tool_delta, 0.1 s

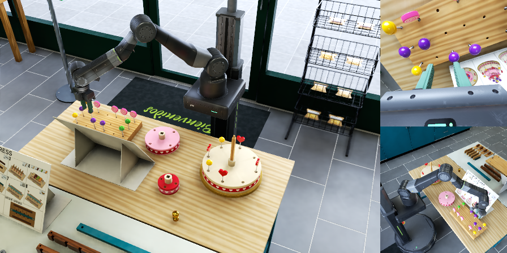R -528 1195 1528, 0 100 -1, 77 -1 -63, 40. Base. Camera 1346, -1 65 76, 100 1 0

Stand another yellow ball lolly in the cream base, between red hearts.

R479452503501500502500 B500500500
